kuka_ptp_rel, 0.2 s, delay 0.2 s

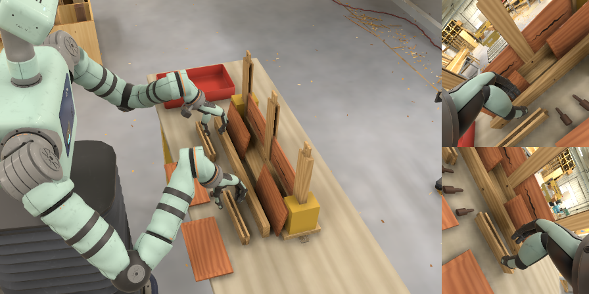R joints 35 29 -32 114 57 -109 59, 475 -127 94, 5 -16 -99, 92 39 -2, 39, tips 13 14 104, 18 65 105, 3 65 105. L joints 31 24 -24 119 57 -125 92, 471 145 118, 1 -8 -100, -99 -14 1, 26, tips 13 -20 104, 17 -58 105, 3 -59 105. Torso joints 307. Base. Camera 335 -989 1075, 10 74 -67, 99 -14 0

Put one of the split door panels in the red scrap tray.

R: PTP_REL {A1 1.32, A2 2.15, A3 -0.84, A4 2.44, A5 3.67, A6 -1.89, A7 -4.70}
R: GRIP(39.7)
L: PTP_REL {A1 6.07, A2 -4.15, A3 0.38, A4 -4.74, A5 1.28, A6 -2.22, A7 2.74}
L: GRIP(26.6)
